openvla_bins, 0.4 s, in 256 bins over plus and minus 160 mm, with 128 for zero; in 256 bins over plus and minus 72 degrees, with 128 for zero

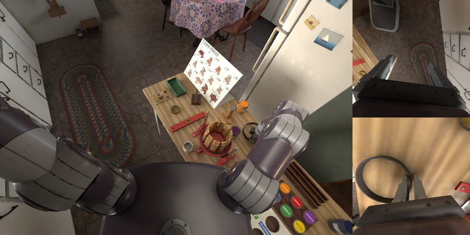R 476 142 999, 0 50 86, -53 73 -43, 18. L -438 125 614, 0 50 86, -100 0 0, 94. Base. Camera 965, 0 -50 -87

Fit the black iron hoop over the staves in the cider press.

128 130 131 128 128 128 48 128 128 128 128 128 128 255 128 128 128
